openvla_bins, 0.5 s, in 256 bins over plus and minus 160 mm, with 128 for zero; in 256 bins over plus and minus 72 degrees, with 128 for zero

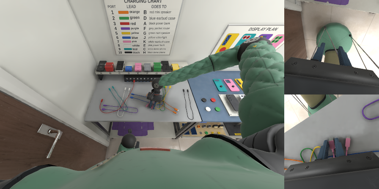R 83 105 826, -15 88 46, -95 -25 18, 20. L -72 399 750, 2 59 81, 99 7 -8, 40. Base. Head -9 54. Camera 1550, 0 -58 -81

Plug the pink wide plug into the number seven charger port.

130 124 131 129 129 128 0 128 128 128 128 128 128 93 128 128 128 128 128
